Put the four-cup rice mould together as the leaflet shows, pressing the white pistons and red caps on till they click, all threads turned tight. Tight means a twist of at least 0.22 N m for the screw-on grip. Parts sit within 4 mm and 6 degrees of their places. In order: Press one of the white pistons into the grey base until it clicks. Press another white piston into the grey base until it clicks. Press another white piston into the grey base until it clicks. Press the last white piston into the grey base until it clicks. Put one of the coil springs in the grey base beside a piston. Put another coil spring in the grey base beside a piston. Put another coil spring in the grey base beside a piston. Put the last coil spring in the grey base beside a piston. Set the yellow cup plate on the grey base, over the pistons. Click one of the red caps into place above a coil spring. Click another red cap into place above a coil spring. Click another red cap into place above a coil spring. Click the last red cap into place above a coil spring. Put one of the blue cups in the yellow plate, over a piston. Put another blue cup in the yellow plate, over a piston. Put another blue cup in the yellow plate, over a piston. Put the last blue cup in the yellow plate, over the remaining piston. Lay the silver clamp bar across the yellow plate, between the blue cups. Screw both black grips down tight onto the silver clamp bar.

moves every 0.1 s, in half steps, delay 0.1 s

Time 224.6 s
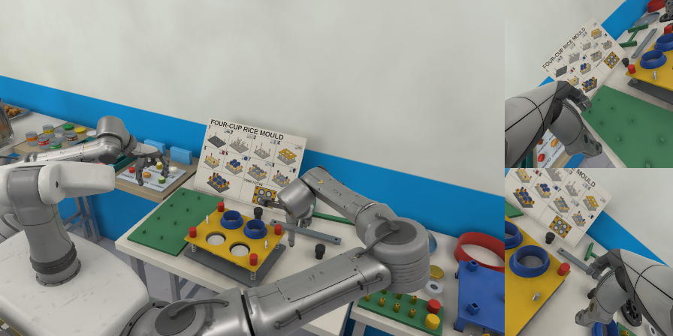C531 R538687467500600501540499592075t511505634i526596635m507596635r489543571e564613368 L419674520500600500427500431071t512493634i526406636m507406635r490456571e318648477

R586522451500504500500
R586528451500504500500
R580532455500504500500
R571538459e507512463
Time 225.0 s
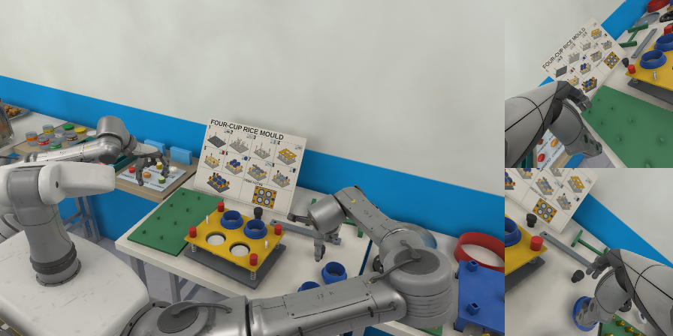C531 R557692457500600501542500591075t511506634i526596635m507596635r489543571e568616354 L419674520500600500427500431071t512493634i526406636m507406635r490456571e318648477

R553540470500502500500e504514482
R529534481
R512522490
R502508496501502498500
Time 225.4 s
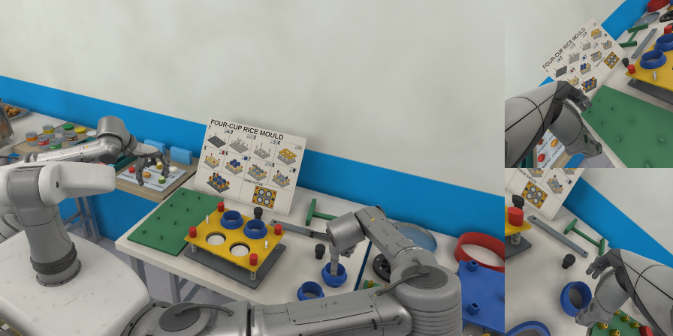C531 R567700451499600500543500590075t511506634i526596635m507596635r489543571e569619348 L419674520500600500427500431071t512493634i526406636m507406635r490456571e318648477

hold
hold
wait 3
R498498499
R497498501
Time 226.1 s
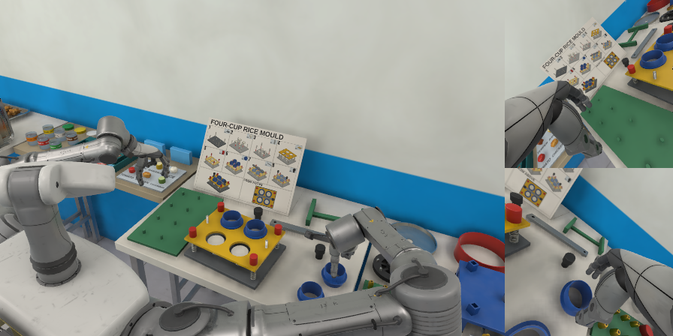C531 R567701451500600501544499590075t511506634i526596635m507596635r489543571e569619348 L419674520500600500427500431071t512493634i526406636m507406635r490456571e318648477

hold
hold
R499498497
R499500497
R499514497
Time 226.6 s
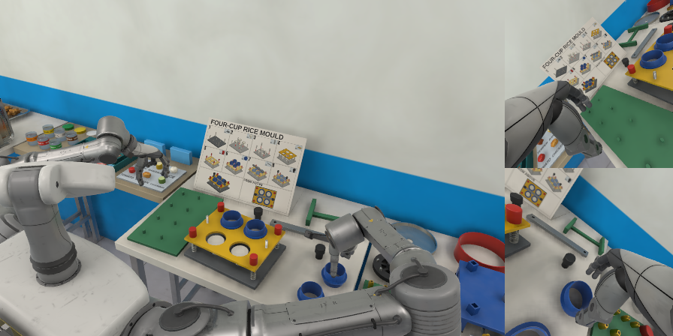C531 R566701452500600501544499590075t511506634i526596635m507596635r489543571e569619348 L419674520500600500427500431071t512493634i526406636m507406635r490456571e318648477

R498526499t500501500i500498500m500498500
R498530499t501504500i500494500m500495500
R498526499
R499518497t501504500i500494500m500495500
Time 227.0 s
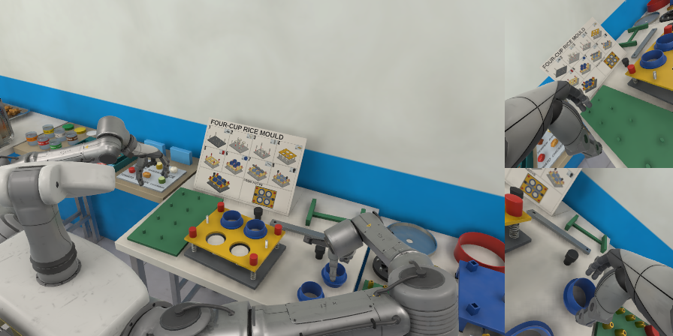C531 R566707452500600501544500590068t512508634i526591635m507592635r489543571e570622350 L419674520500600500427500431071t512493634i526406636m507406635r490456571e318648477

R499512497t501504500i500494500m500495500
Rt501504500i500495500m500495500
R499500497500502500500t501504500i500495500m500495500
Rt500499500i499500500m500495500
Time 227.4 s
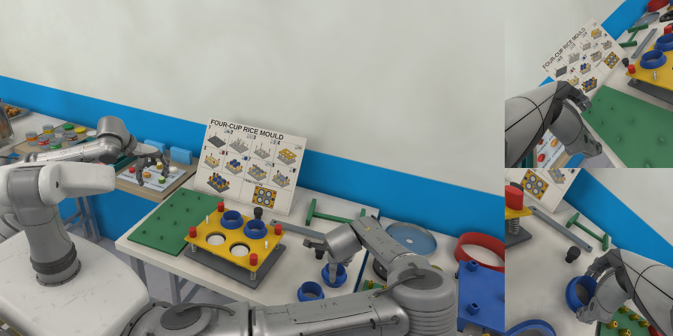C531 R566709452500600501544500590060t512511634i526587635m507588635r489543571e570623350 L419674520500600500427500431071t512493634i526406636m507406635r490456571e318648477

R498498499500502500500t500504500i499498500m500499500
R498498499500502500500t501512499i499496499m500497499r500500498
R498494499500504500500t501519498i500492499m500494498r500500497
R498474499500506500500t501519498i500491499m499493498r500500497
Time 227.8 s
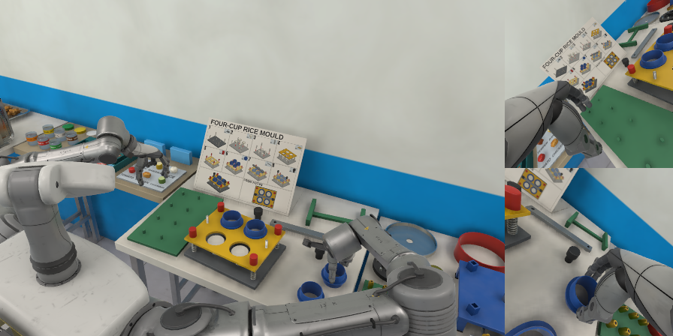C531 R566709452500600500546500589058t512512634i525586635m507587635r489544570e570623350 L419674520500600500427500431071t512493634i526406636m507406635r490456571e318648477

R494448499500508500500t501518498i499489499m499491498r500500497
R481424502500512500500t501518498r500500497
R465410507500518500500t501518498r500500497
R445412513498520499500t501519498r500501497
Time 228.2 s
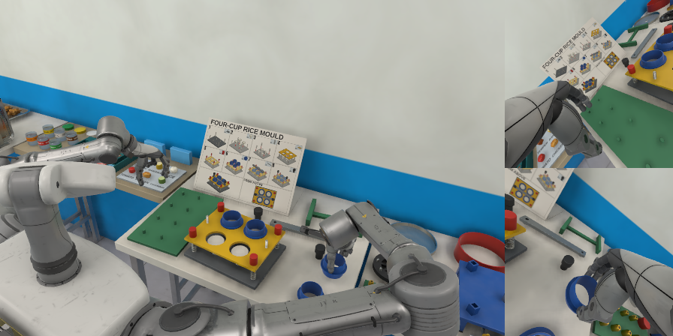C531 R564697452500600501553500585057t512513634i525585635m506586635r489544566e569618349 L419674520500600500427500431071t512493634i526406636m507406635r490456571e318648477

R429422518498520499500t501519498r500501497
R415438523500520500500t501519498r500501497e481464562
R405452525500520500500t501519498r500501497e476468575
R399464524498522499500t501519498e472472584
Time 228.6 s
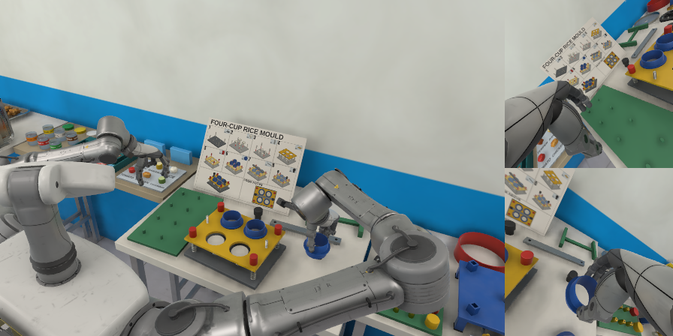C531 R549682457500600501565499576057t512513634i525585635m506586635r489545562e566610357 L419674520500600500427500431071t512493634i526406636m507406635r490456571e318648477

R398474526498522499500t501519498r500501498
R396482527500520500500t501519498m500492499r500501499
R396488527500520500500t500519498
R396494525500520500500t500519498r500501500
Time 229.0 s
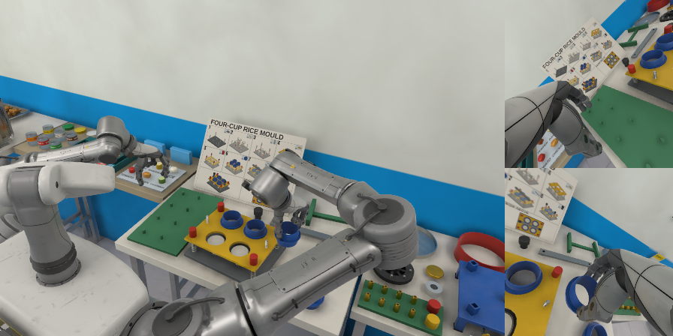C531 R524677463500600501577499563057t512513634i525585635m507586635r489546560e557605380 L419674520500600500427500431071t512493634i526406636m507406635r490456571e318648478

R396500525499520502500t500519498
R396504525499520502500t500519498
R396508525500520500500t500519498
R396510525500520500500t500519498
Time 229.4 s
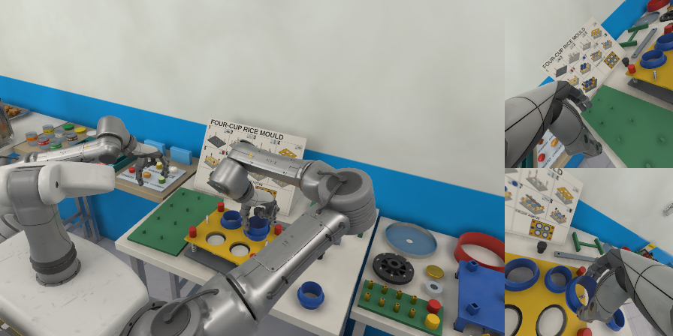C531 R505678468500600500585500552057t512513634i525585635m507586635r489547560e547604396 L419674520500600500427500431071t512493634i526406636m507406635r490456571e318648477

R399514524500520500500t500519498
R402522523500520500500t500519498
R409528522500518500500t500519498
R430530515500514500500t500519498
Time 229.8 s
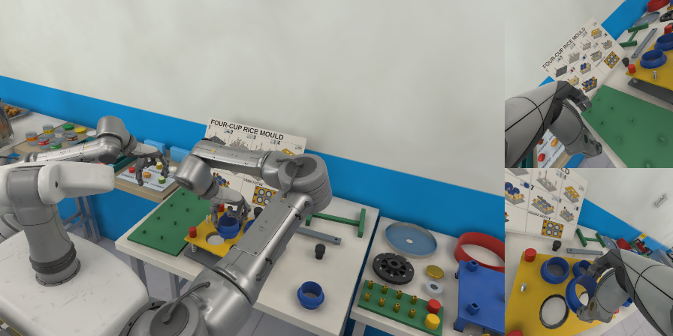C531 R483682474500600500592500539057t512513634i525585635m507586635r489547560e530607414 L419674520500600500427500431071t512493634i526406636m507406635r490456571e318648478

R456528507502510501500t500519498
R481518502502506501500t500519498
R496508498t500519498
Rt500519497
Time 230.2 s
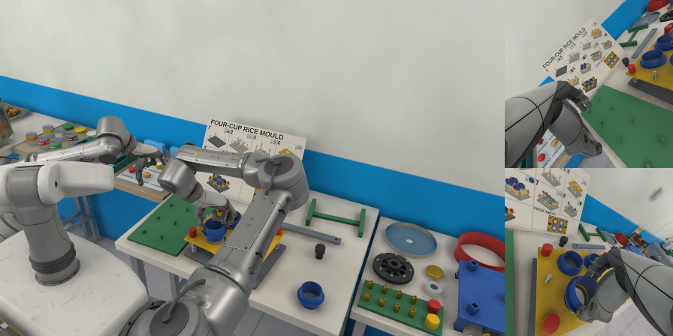C531 R475687476501600500595499532057t512513634i525585635m507586635r489547560e519612423 L419674520500600500427500431071t512493634i526406636m507406635r490456571e319648478

Rt500519497
Rt500519498
Rt499518498
Rt499518498
Rt499519498
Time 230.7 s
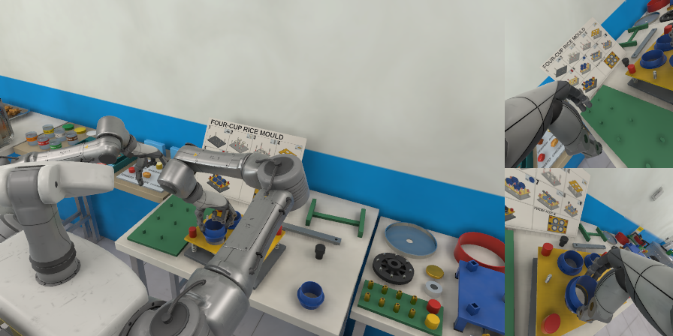C531 R475687476500600500595500532057t512513634i525585635m507586635r489547560e519612423 L419674520500600500427500431071t512493634i526406636m507406635r490456571e318648478

R502498496t499519498
R503498495t499519498m501492498
Rt499519498
R502498496t499519498
Rt499519497
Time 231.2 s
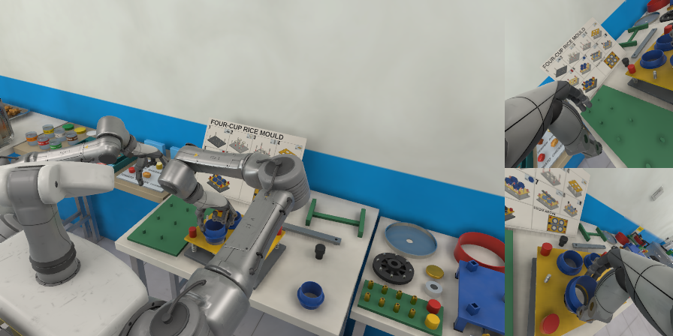C531 R475687476500600500595500532057t512513634i526585635m508586635r489547560e520612422 L419674520500600500427500431071t512493634i526406636m507406635r490456571e318648478

Rt499519497
R502500496t499519497
R503504495t499519498
R503508495t499519498
R503508495t499519498
R502508496t499519498
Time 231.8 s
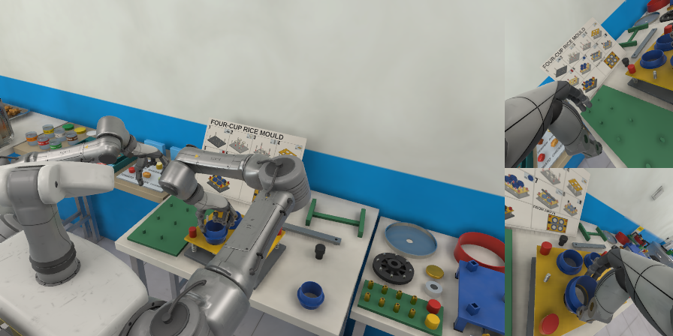C531 R475688476500600500595500532057t512513634i526585635m508586635r489547560e520613422 L419674520500600500427500431071t512493634i526406636m507406635r490456571e318648478

R501510498t499519498
R499508497t499519498
Rt499519498
Rt499519498
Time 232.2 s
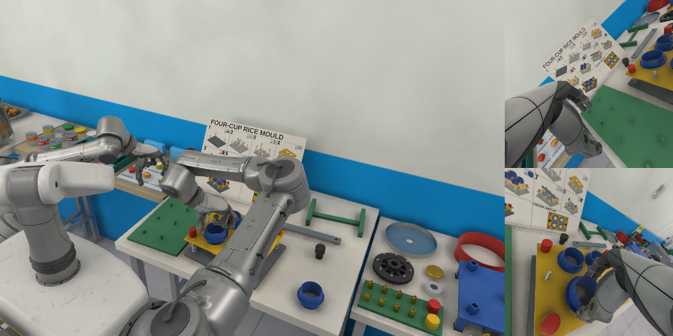C531 R475691475500600500595500532057t512513634i526585635m508586635r489547560e520614423 L419674520500600500427500431071t512493634i526406636m507406635r490456571e318648478

Rt499519497
Rt499519497
R501502498t499519498
R501510498t499519498
R502516496t500509500i499495500m500496500
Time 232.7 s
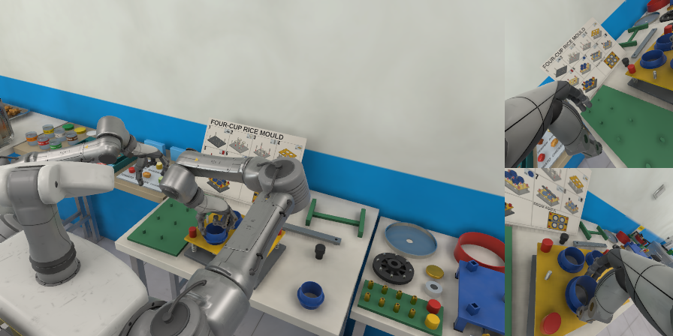C531 R475691476500600500595500532057t512513634i526585635m508586635r489547560e520614423 L419674520500600500427500431071t512493634i526406636m507406635r490456571e318648478

R502516496t500501500i500500501m500500501
R500512496t500499500i500501500m500501500
hold
R502490496500498500500
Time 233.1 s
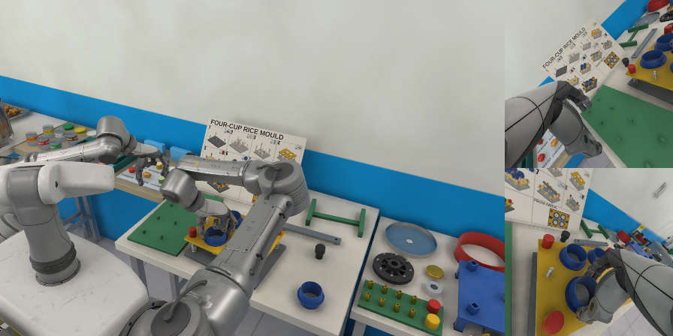C531 R475695475500600500595500533060t512511634i526587636m508587636r489547560e520616423 L419674520500600500427500431071t512493634i526406636m507406635r490456571e318648478

R502472496i500501500m500501500
R514460489t499496500i500504500m500504500
R537458476t499493500i500510500m500509500r500498504
R561462461m499508500r500499505
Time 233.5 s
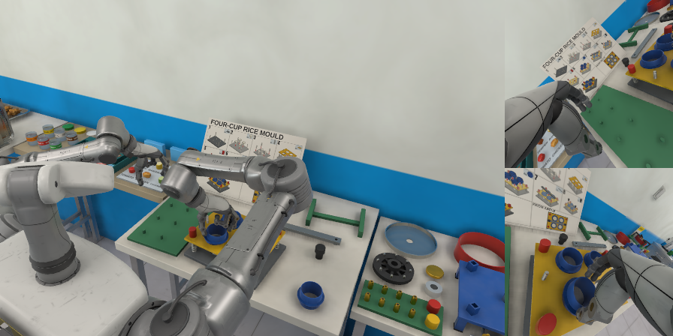C531 R477689474500600500594499533065t512509634i526589635m508590635r489547560e521613422 L419674520500600500427500431071t512493634i526406636m507406635r490456571e319648478

R578472449t500498500i500505500r500499506
R588484443r500499506
R592492440r500499505
R591496442r500498504
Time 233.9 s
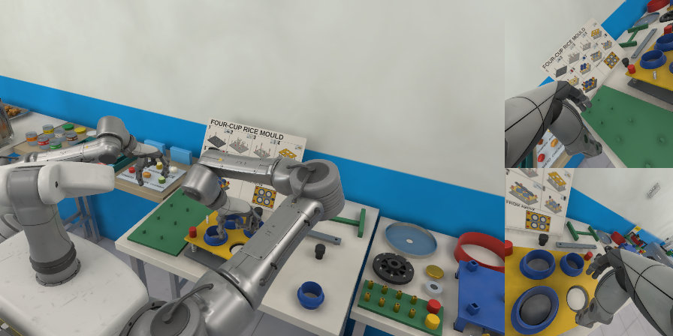C531 R497684462500600501594500534075t511505634i526596635m507596635r489544569e540607406 L419674520500600500427500431071t512493634i526406636m507406635r490456571e318648478

R591500442500502500500
R591504442
R589508441
R589512441
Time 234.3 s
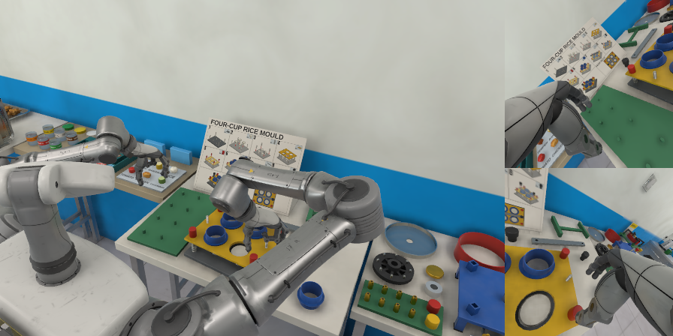C531 R514685452500600501594500533075t511505634i526596635m507596635r489543571e551607393 L419674520501600500427500431071t512493634i526406636m507406635r490456571e318648477

R591518442
R590522444e542506411
R587528445e533506416
R579538448
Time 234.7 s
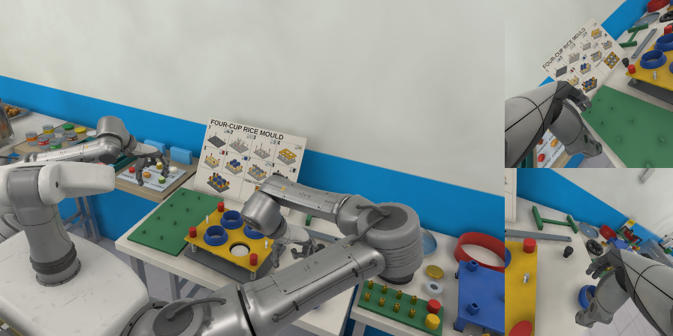C531 R535690439500600501594500533075t511505634i526596635m507596635r489543571e563608368 L419674520500600500427500431071t512493634i526406636m507406635r490456571e318648477

R568548453
R548548466
R526538484
R507522495
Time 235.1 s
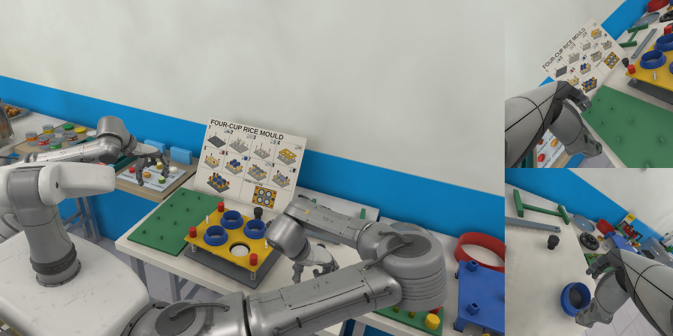C531 R546699432500600501594500533075t511505634i526596635m507596635r489543571e566612359 L419674520500600500427500431071t512493634i526406636m507406635r490456571e318648477

hold
hold
hold
R501498498
hold
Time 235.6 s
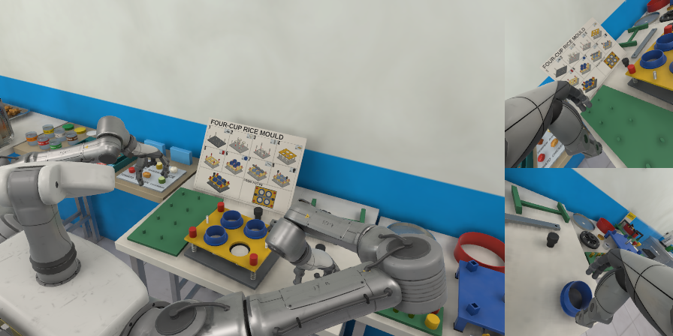C531 R546701432500600501594500533075t511505634i526596635m507596635r489543571e567613359 L419674520500600500427500431071t512493634i526406636m507406635r490456571e318648477

hold
hold
R500498500
hold
hold
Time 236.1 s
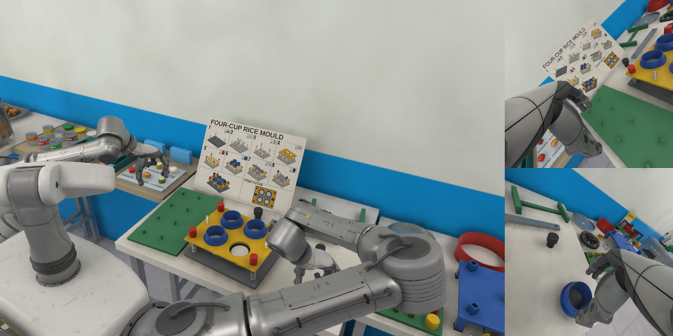C531 R546701432500600501595500533075t511505634i526596635m507596635r489543571e567613359 L419674520500600500427500431071t512493634i526406636m507406635r490456571e318648477

hold
R499514497
R497530496t500502500i500498500m500498500
R499534497t501505500i500495500m500495500
R498528499i500495500
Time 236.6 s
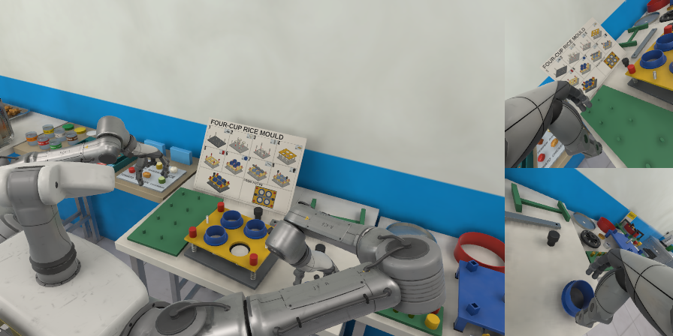C531 R546704432500600501595500533075t511506634i526596635m507596635r489543571e567615360 L419674520500600500427500431071t512493634i526406636m507406635r490456571e318648477

R499518497t501505500i500495500m500495500
R499512497t501504500i500495500m500495500
Rt501504500i500495500m500495500
Rt501504500i500495500m500495500
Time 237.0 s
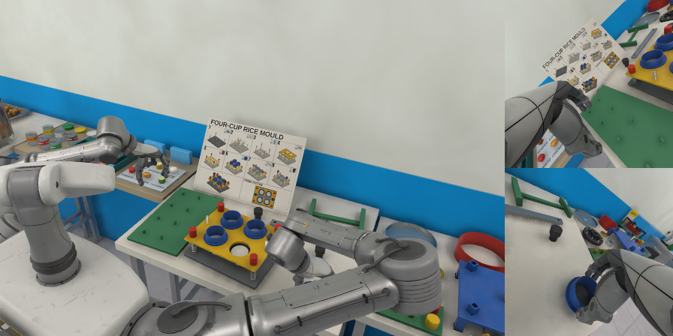C531 R546709432500600501595500533062t512511634i526589635m507590635r489543571e567618361 L419674520500600500427500431071t512493634i526406636m507406635r490456571e318648477

R501498498500498500500t500501500i500499500m500499500
Rt500507500i499497500m500497500
R499498497500498500500t501515499i499495500m500495499r500500497
R499494497500498500500t501519498i499492499m500492498
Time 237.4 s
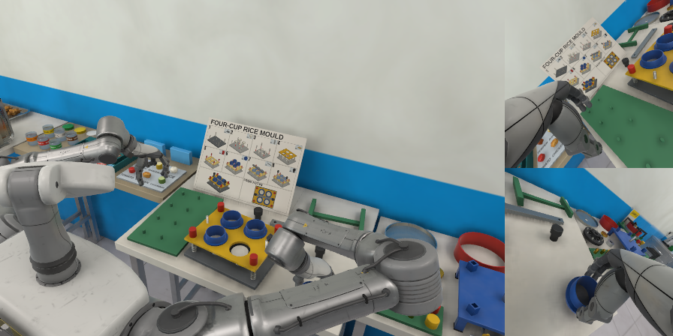C531 R546709432500600500594500534059t512512634i526587636m507588636r489543571e567618361 L419674520500600500427500431071t512493634i526406636m507406635r490456571e318648477

R498476499500498500500t501517498r500500497
R495452502t501518498i499490499m500490498r500500497
R479428510t501518498r500500497
R460414523t501518498r500500497
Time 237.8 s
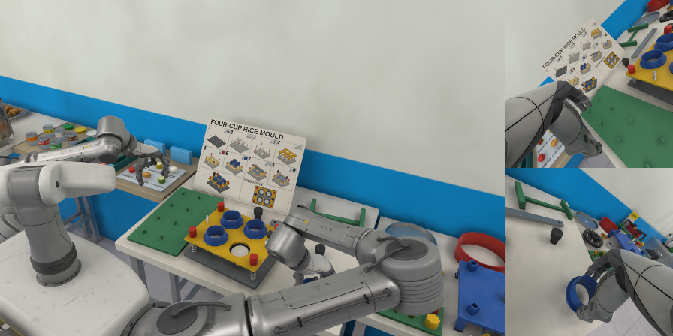C531 R545702433500600500594500535057t513514634i526587635m507587635r489543567e566613360 L419674520500600500427500431071t512493634i526406636m507406635r490456571e318648477

R441418533t501518497r500501497e476458548
R430430542500502500500t501518497r500501497
R423440547t501518497r500501497
R418450549t501518498r500501498
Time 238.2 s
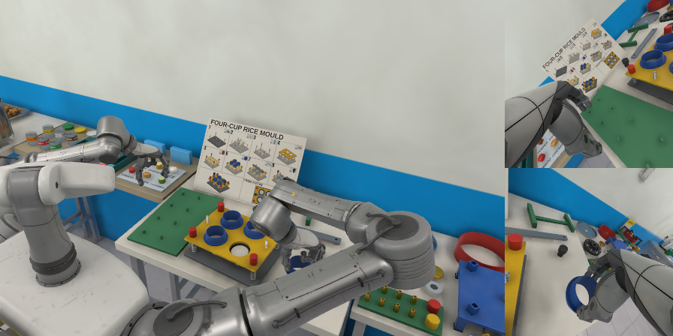C531 R532686441500600501594500534057t513514634i526586635m507587635r489544563e561605372 L419674520500600500427500431071t512493634i526406636m507406635r490456571e318648477

R414460551t501518498
R412470552500502500500t501518498r500502499
R411480554t501518498
R409492553t501518498
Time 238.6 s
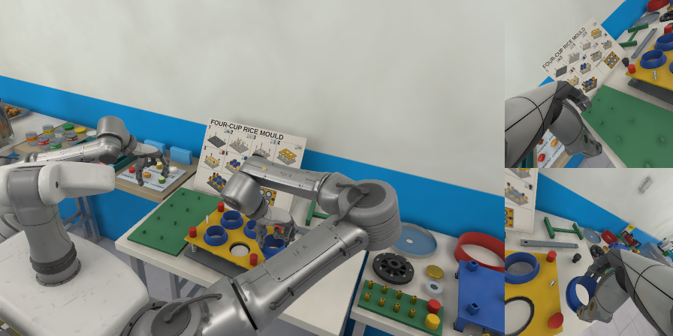C531 R514678452501600500594499533057t513514634i526586635m507587635r489546561e550603391 L419674520500600500427500431071t512493634i526406636m507406635r490456571e318648477

R413510551t500518498
R422526544t500518498
R447540530t500518498
R475544514t500519498
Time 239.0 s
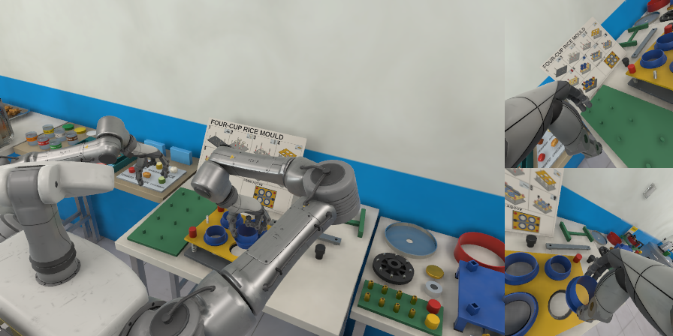C531 R498680462501600500594499533057t513514634i526586635m507587635r489546561e540605405 L419674520500600500427500431071t512493634i526406636m507406635r490456571e318648477

R493530501t500519498
R501512498502502501500t500519498
Rt500519498
Rt500519497
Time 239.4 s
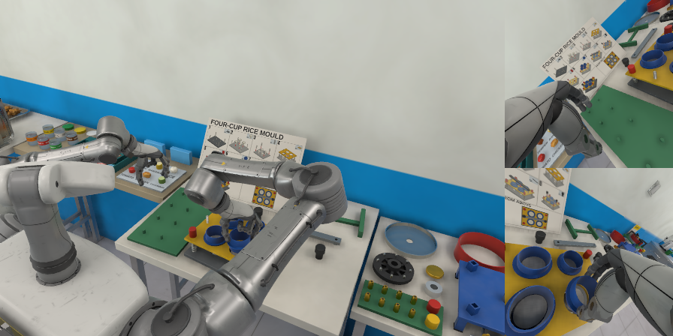C531 R494687464500600500595499532057t513514634i526586635m507587635r489546561e537610409 L419674520500600500427500431071t512493634i526406636m507406635r490456571e318648477

Rt500519497
Rt500519497
Rt500518498
R500498496t500518498
R500502496t500518498e496498503
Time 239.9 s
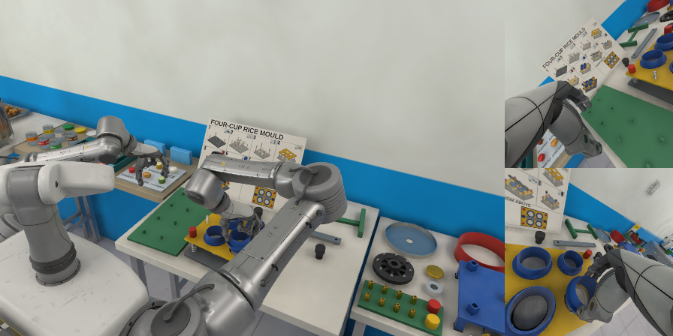C531 R494687465500600501595500532057t513514634i526586635m507587635r489546561e537610409 L419674520500600500427500431071t512493634i526406636m507406635r490456571e318648477

R500506496t500518498
R500508496t500519498
R502508496t500519497
R502508496t500519497
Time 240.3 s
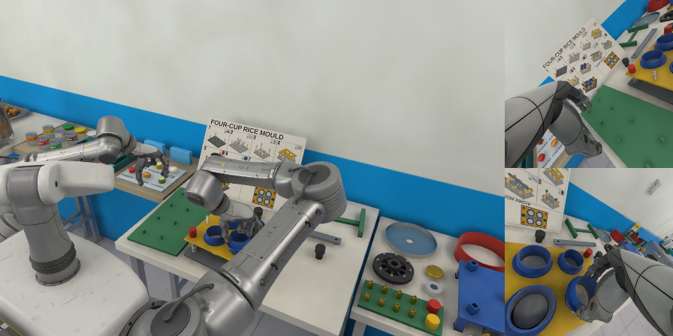C531 R494688464500600501595499532057t513514634i526586635m507587635r489546561e536609410 L419674520500600500427500431071t512493634i526406636m507406635r490456571e318648477

R501510498t500518497
R499508497t500518498
Rt500518498
Rt500518498
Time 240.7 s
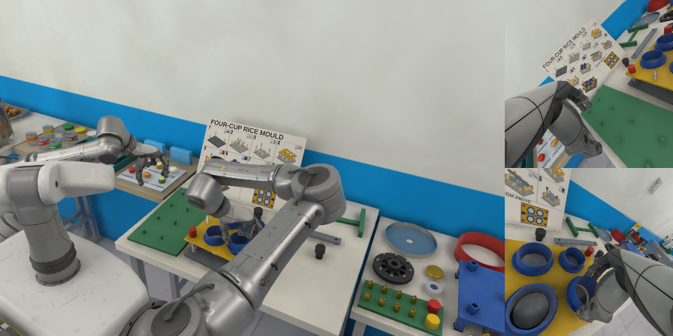C531 R494691464500600501595500532057t513514634i526586635m507587635r489546561e536611410 L419674520500600500427500431071t512493634i526406636m507406635r490456571e318648477

R502498496t500519498
Rt500519498
Rt499519498
Rt499518497
R500498496t499518497
Rt499519497
Rt499518498
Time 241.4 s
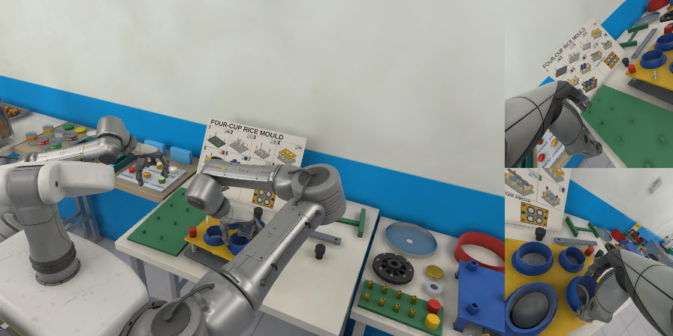C531 R494691464500600501595500532057t513514634i526586635m507587635r489546561e536611410 L419674520500600500427500431071t512493634i526406636m507406635r490456571e318648477

Rt499518498
Rt499518498
Rt499519498
R499506497t499519498
R499514497t499514499i500493500m500493499
R501518498t500505500i500498500m500498500
R502514496t500499500i499500500m500501500
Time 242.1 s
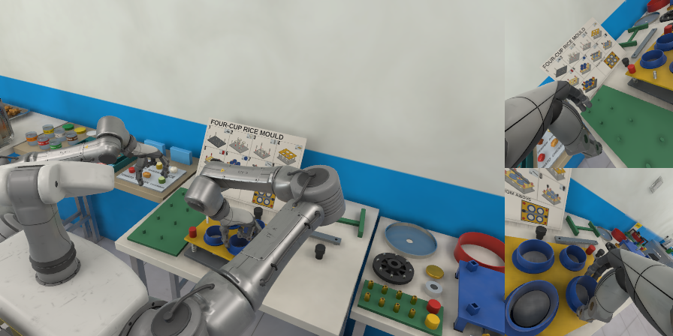C531 R494693464500600501595499532058t512513634i526587636m507587636r489546561e536612411 L419674520500600500427500431071t512493634i526406636m507406635r490456571e318648477

R502508496500498500500i499501500
R500500496t500499500m500501500
R500486496i500501500
R501476498t500497500i500503500m500503500
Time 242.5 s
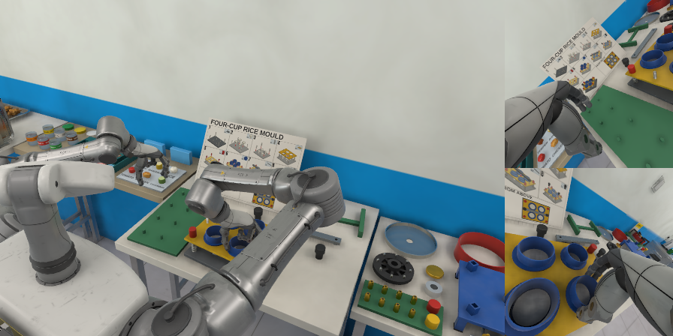C531 R494694464500600500594499533061t512511634i526588636m507589636r489546561e536612411 L419674520500600500427500431071t512493634i526406636m507406635r490456571e318648477

R501480498t499495500i500506500m500506500r500499503
Rt499496500m500505500r500498506
Rr500497507
Rr500498507
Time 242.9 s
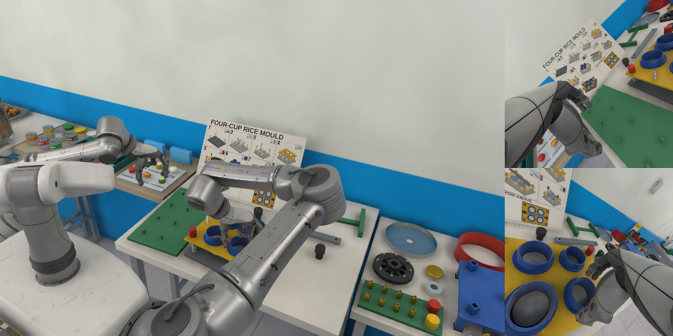C531 R494691464500600500594499533071t511507634i526594636m507594636r489545565e536611410 L419674520500600500427500431071t512493634i526406636m507406635r490456571e318648477

hold
Rt500498500i499503500m500495498
Rt499493501i496509501m499476489
Rt498487500i493514500m499461470
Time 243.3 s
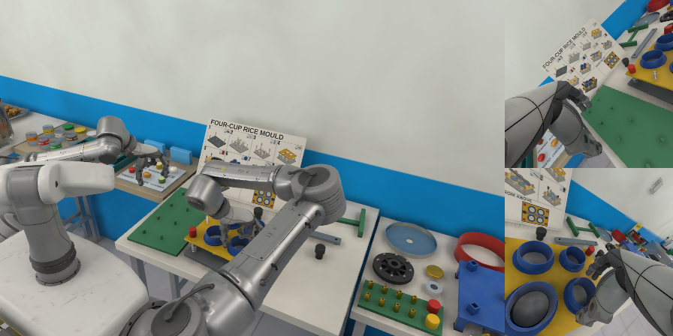C531 R494691464500600500594499533072t511506634i525596636m507591634r489543570e536611410 L419674520500600500427500431071t512493634i526406636m507406635r490456571e318648477

Rt498486499i493514498m500461457r500500501
Rt499490498m499469457
Ri496505498m500488473
Rm501498489
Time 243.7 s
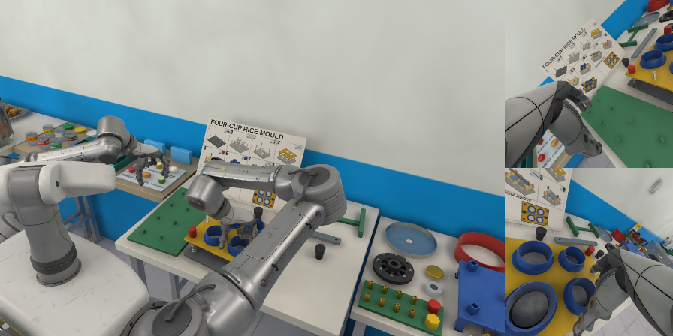C531 R494691464500600500594499533072t509491633i518609635m506548588r489543571e536611410 L419674520500600500427500431071t512493634i526406636m507406635r490456571e318648477

Ri499503499m501499495
R505496498500498500500t500504501i499498501
R516484508500492500500t501508501i499494501
R532470520499486502500t502511501i500491501
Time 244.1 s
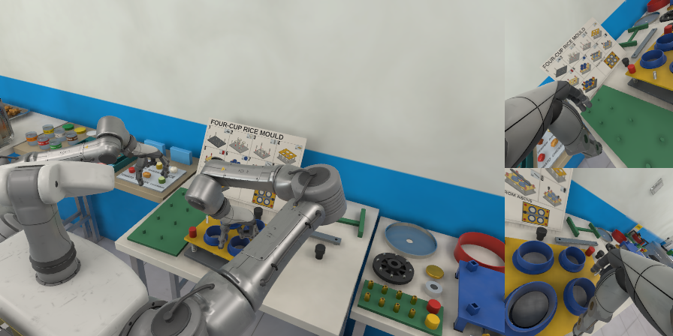C531 R495690465501600500594499535068t509493634i516608635m507547580r489543571e537610409 L419674520500600500427500431071t512493634i526406636m507406635r490456571e318648477

R556468536499478502500t502511500i500490500
R576472549499474502500t502510500i500490500
R589480555502470501500t502510500i500490500
R590486558502470501500t502510500i500490500
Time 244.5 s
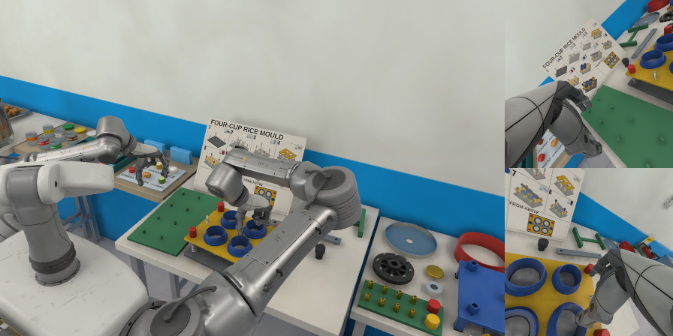C531 R507685473499600499587501549050t511505634i516597636m507547580r489543571e543608403 L419674520500600500427500431071t512493634i526406636m507406635r490456571e318648477

R592494558502470501500t502511500i500490500
R590500558502470501500t502510500i500490500
R590508558502470501500t502509500i500489500
R590516558502470501500t501508500i500495500
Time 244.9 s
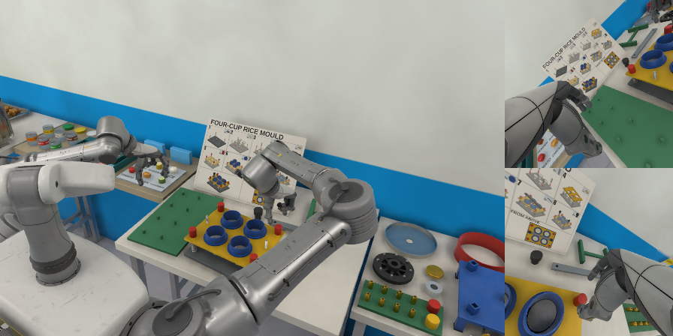C531 R526684487499600498574502567031t513518634i516584636m507547580r489543571e549611396 L419674520500600500427500431071t512493634i526406636m507406635r490456571e318648477

R586528556502470501500i500495499
R581542553502470501500t499500500i500494499
R573558547502468501500i500498500
R561572539502470501500t500501500
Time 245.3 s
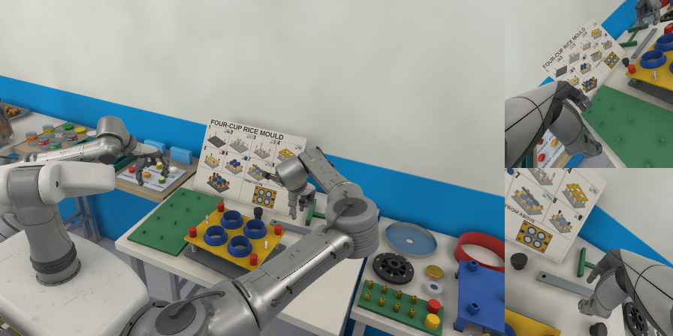C531 R545693500499600496554504584023t514522634i516576635m507547580r489543571e552624396 L419674520500600500427500431071t512493634i526406636m507406635r490456571e318648477

R543576526502474501500t500506499i500496499
R522570513502478501500t500501500i499500500
R510548503504486500500t500500501i500501500
R501526498504494500500t500498501
